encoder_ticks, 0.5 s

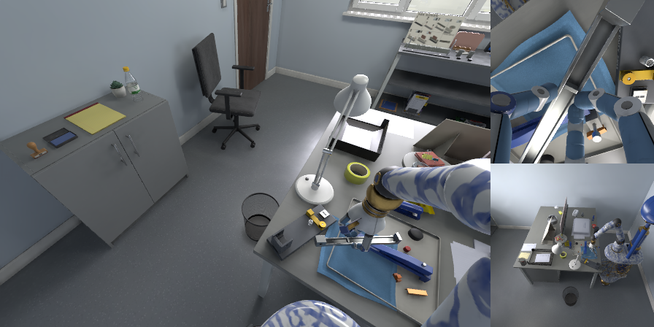R joints 0 17 11 120 -4 46 -16, 423 62 148, -5 -1 -100, 87 49 -4, 13, tips 0 -26 146, 8 7 143, -3 6 145. Torso joints 478. Base. Head 31 46. Camera 9 193 764, 59 36 -72, 52 -85 0
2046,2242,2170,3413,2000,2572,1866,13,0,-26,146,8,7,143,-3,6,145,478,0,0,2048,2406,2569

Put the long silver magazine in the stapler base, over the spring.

1954,2342,2267,3286,1964,2627,1749,0,0,-3,136,-7,-4,132,11,-14,130,478,0,0,2048,2406,2569
